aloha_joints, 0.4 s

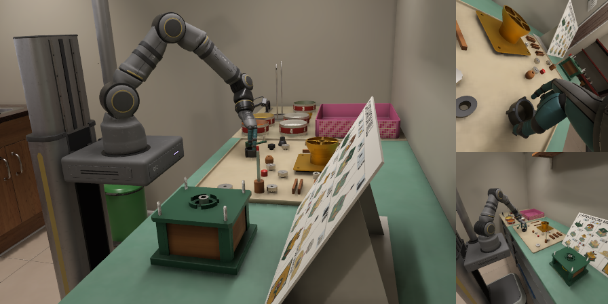R joints -42 34 0 101 -38 65 133, 419 188 841, 0 0 -100, 37 -93 0, 40, tips 13 3 105, 12 75 105, 5 36 62. Torso joints 509. Base. Camera 707 -1046 1203, -28 92 -29, 96 27 -6
[-0.733, 0.598, 0.005, 1.766, -0.670, 1.138, 2.330, 0.49, 0.013, 0.003, 0.105, 0.012, 0.075, 0.105, 0.005, 0.036, 0.062, 0.509, 0.000, 0.000, 0.000]

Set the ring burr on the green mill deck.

[-0.717, 0.628, 0.023, 1.765, -0.690, 1.117, 2.356, 0.49, 0.013, 0.001, 0.104, 0.012, 0.072, 0.105, 0.005, 0.037, 0.062, 0.509, 0.000, 0.000, 0.000]
